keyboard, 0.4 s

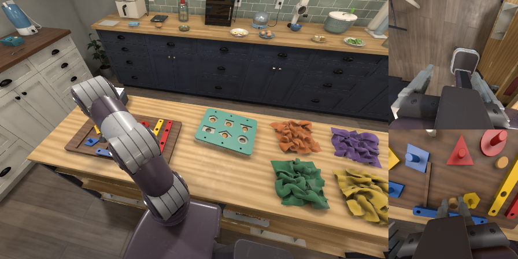R -384 666 473, -1 100 7, 98 0 22, 25. L -414 566 -226, 0 100 0, 21 0 98, 94. Base. Head -78 51. Camera 752, 0 78 62, 100 0 0

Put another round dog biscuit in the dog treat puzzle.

R> d85 r30 w4 e9 x3
